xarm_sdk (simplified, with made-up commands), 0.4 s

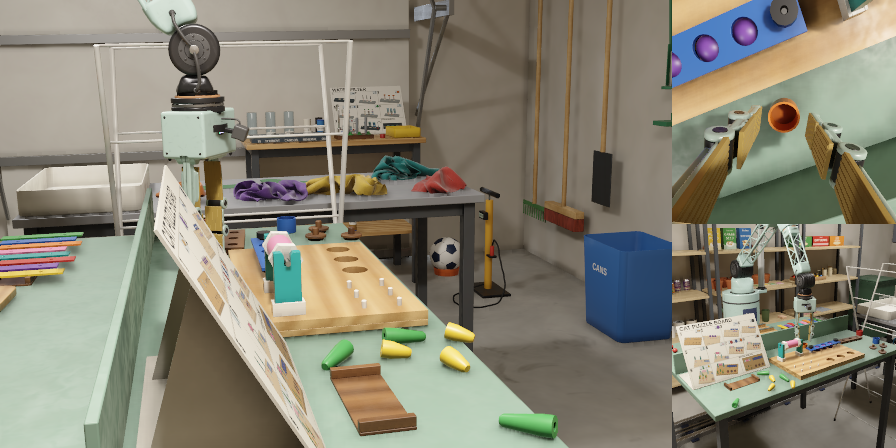R 814 -36 77, 0 0 -100, -50 -87 0, 59. Base. Camera 782 -1412 396, 18 96 -20, 98 -19 -2
arm.set_servo_cartesian([813.8, -36.1, 77.2, -180.0, -0.1, -29.9])
arm.set_gripper_position(286)
base.move(0.0, 0.0, 0.0)

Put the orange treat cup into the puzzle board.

arm.set_servo_cartesian([814.1, -36.6, 42.9, -179.9, -0.3, -29.9])
